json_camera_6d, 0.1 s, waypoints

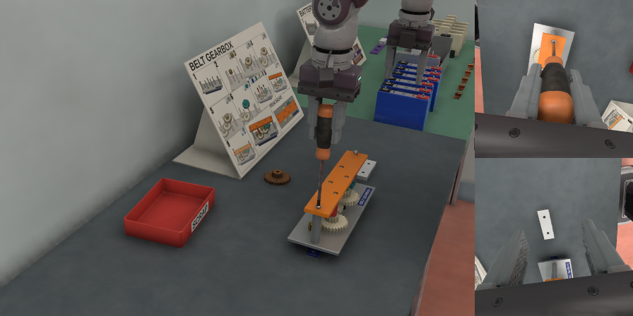R 393 -196 1358, -3 88 48, 89 24 -38, 62. L 152 -44 997, -1 88 47, -91 -21 36, 30. Base. Camera 1541, 2 -88 -47
{"right": {"position": [0.393, -0.196, 1.358], "rotation": [0.446, -0.416, 0.792, 0.894, 0.235, -0.380], "gripper": 0.062}, "left": {"position": [0.152, -0.044, 0.997], "rotation": [-0.418, 0.423, -0.804, -0.908, -0.207, 0.363], "gripper": 0.030}, "base": [0.000, 0.000, 0.000]}

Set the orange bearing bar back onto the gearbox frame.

{"right": {"position": [0.393, -0.196, 1.358], "rotation": [0.453, -0.407, 0.793, 0.891, 0.234, -0.389], "gripper": 0.062}, "left": {"position": [0.152, -0.041, 0.998], "rotation": [-0.796, 0.274, -0.540, -0.606, -0.380, 0.699], "gripper": 0.021}, "base": [0.000, 0.000, 0.000]}
